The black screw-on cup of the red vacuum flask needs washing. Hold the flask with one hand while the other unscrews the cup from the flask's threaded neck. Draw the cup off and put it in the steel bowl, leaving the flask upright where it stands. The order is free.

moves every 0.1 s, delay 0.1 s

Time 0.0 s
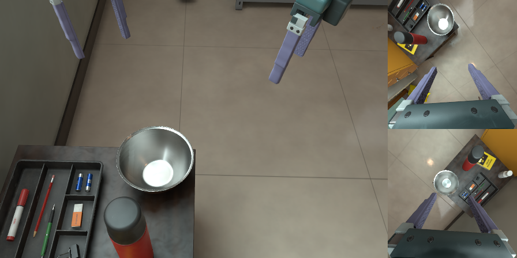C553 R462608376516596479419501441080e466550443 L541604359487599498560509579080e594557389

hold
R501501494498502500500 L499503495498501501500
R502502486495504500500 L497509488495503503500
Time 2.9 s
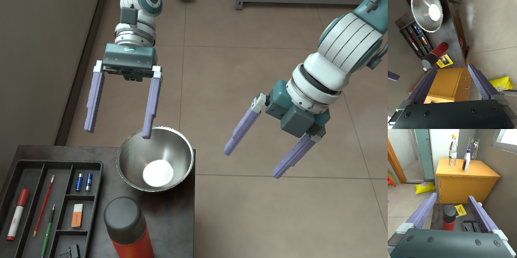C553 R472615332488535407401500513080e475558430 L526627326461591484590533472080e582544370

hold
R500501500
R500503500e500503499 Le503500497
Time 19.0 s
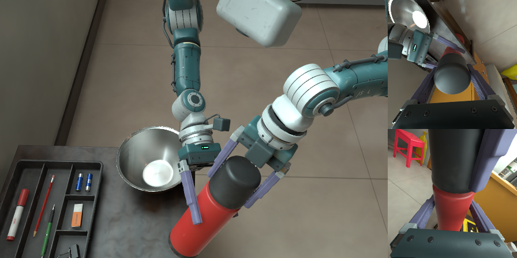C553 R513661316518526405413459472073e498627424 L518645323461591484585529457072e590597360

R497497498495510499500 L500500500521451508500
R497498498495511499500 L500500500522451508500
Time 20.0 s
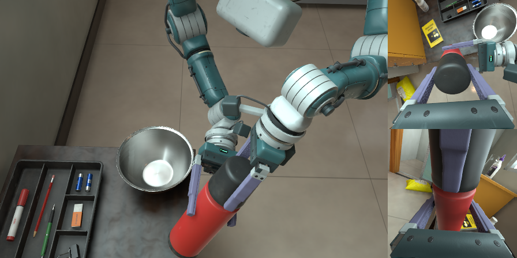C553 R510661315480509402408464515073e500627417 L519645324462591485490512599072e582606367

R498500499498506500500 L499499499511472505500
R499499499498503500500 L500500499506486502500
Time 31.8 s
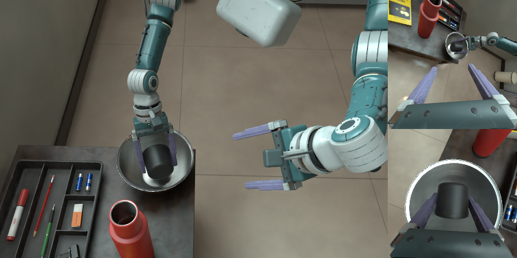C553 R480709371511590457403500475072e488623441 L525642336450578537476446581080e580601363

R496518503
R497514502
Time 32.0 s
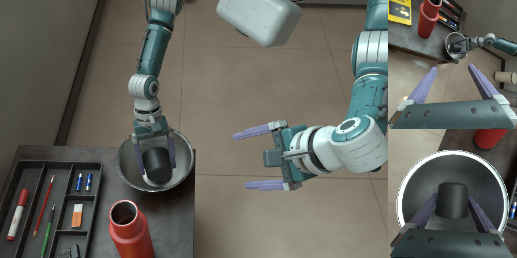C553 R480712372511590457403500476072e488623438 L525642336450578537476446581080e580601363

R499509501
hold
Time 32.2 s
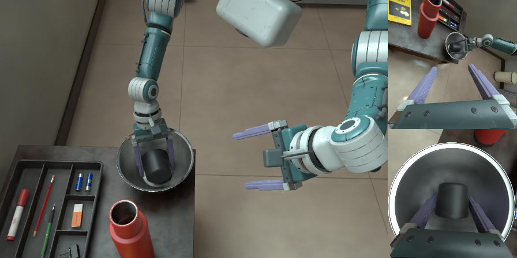C553 R479714372510590457403500475072e487624437 L525642336450578537476446581080e580601363

hold
hold
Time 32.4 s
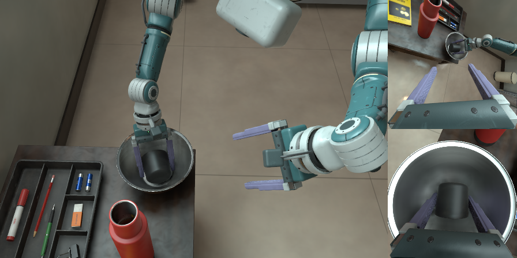C553 R479714372510590458403500475072e487624437 L525642336450578537476446581080e580601363

hold
hold
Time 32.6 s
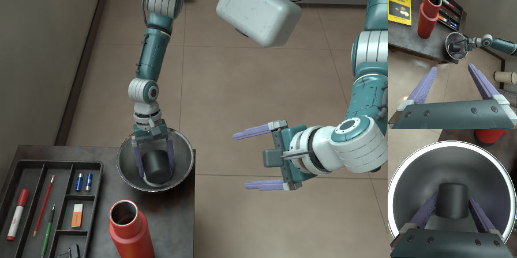C553 R479714372510590458403500476072e487624437 L525642336450578537476446581080e580601363

L501500501
hold
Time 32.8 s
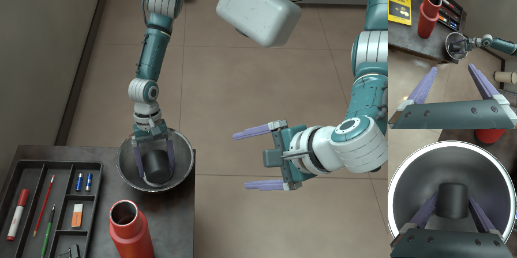C553 R479714372510590458403500476072e487624437 L525642337450578537476446581080e580602363

hold
hold
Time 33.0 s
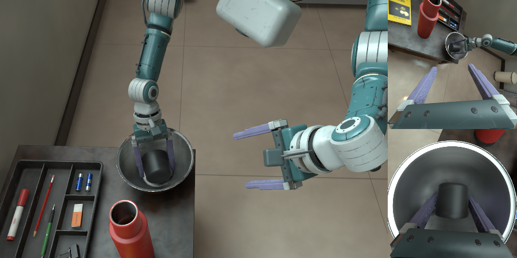C553 R479714372510590458403500476072e487624437 L525642337450578537476446581080e580602363

R500501500500500500510
hold
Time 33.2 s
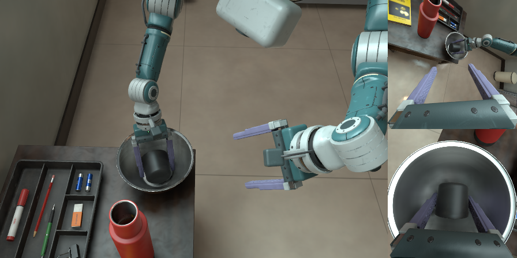C553 R479714372510590458403500476072e487624437 L525642337450578537476446581080e580602363

hold
hold
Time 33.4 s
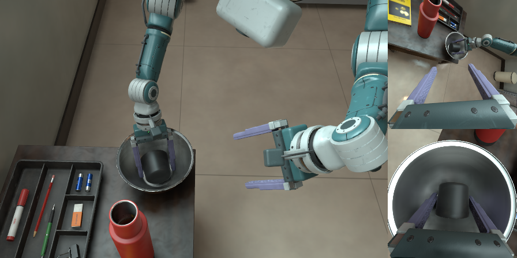C553 R479715372510590458403500476080e487624437 L525642337450578537476446581080e580602363

R500495500
R501487500
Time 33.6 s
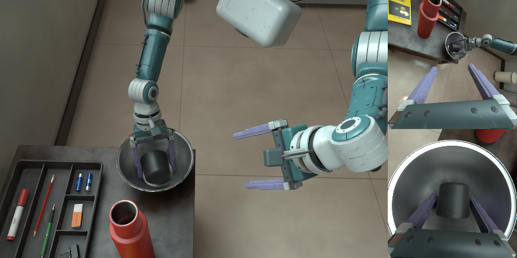C553 R479714372510590458403500475080e487624437 L525642337450578537476446581080e580602363

R501479501e502494513
R500473502
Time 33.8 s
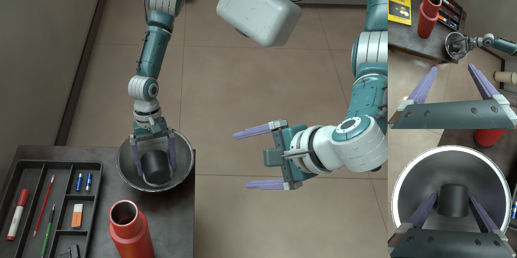C553 R480709372510590458403500476080e488623440 L525642337450578537476446581080e580602363

R499467504
R498462505
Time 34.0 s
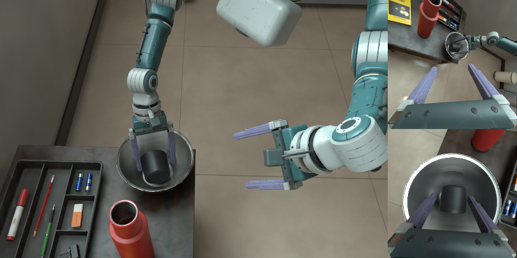C553 R479700373510590458403499476080e489621444 L525642337450578537476446581080e580602363

R499459506
R498459506
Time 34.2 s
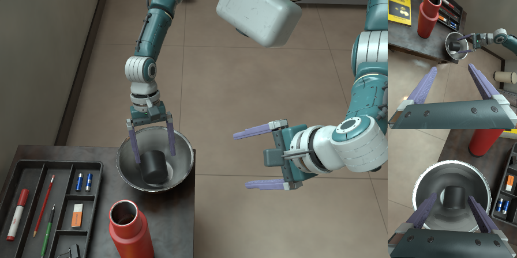C553 R479691375510590458403499476080e490618448 L525642337450578538476446581080e580602363

R498464506e497489515
R499472504
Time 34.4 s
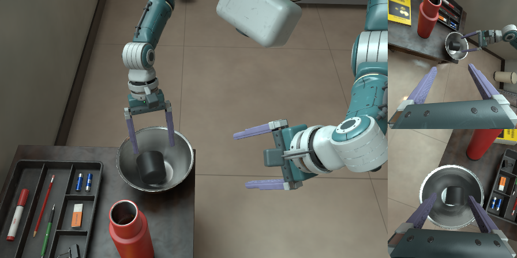C553 R479684376510590458403499476080e490616452 L525642337450578538476446581080e580602363

R500482502
R500491501
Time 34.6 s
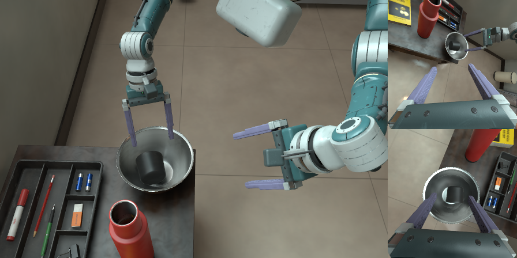C553 R479681376510590458403499476080e489615453 L525642337450578538476446581080e580602363

R500498500
hold
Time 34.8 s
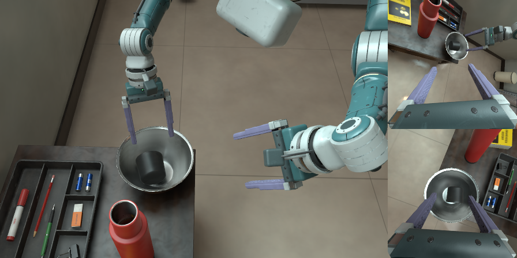C553 R479681376510590458403500476080e489614453 L525642337450578537476446581080e580602363

hold
hold
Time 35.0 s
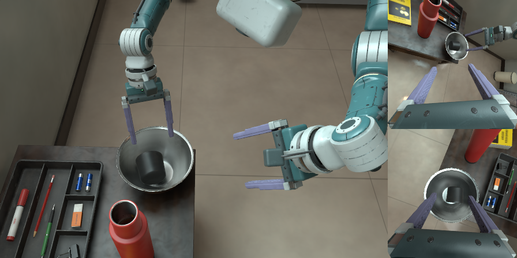C553 R479681376510590458403500476080e489614453 L525642337450578537476446581080e580602363

hold
hold
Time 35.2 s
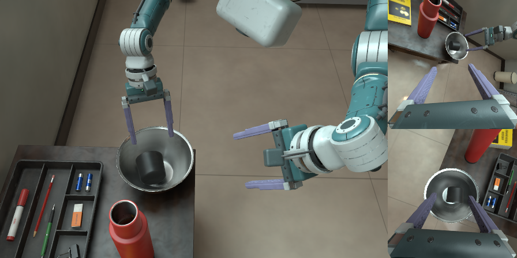C553 R479681376510590458403500476080e489614453 L525642337450578537476446581080e580602363

hold
hold
